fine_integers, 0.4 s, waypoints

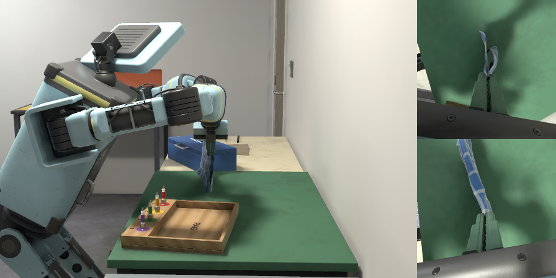R 450 103 159, -1 51 -86, 100 1 0, 2. L 418 342 158, -1 -34 -94, 100 0 -1, 2. Base. Camera 506 -1806 557, -3 98 -18, 100 3 0
45011,10308,15908,-19109,-19275,-5178,224,41753,34196,15762,20355,20315,-3694,246,0,0,0

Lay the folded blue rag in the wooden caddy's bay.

46674,-56,22129,-19395,-19105,-5148,0,44422,23832,21955,20463,19993,-3880,0,1,1,1
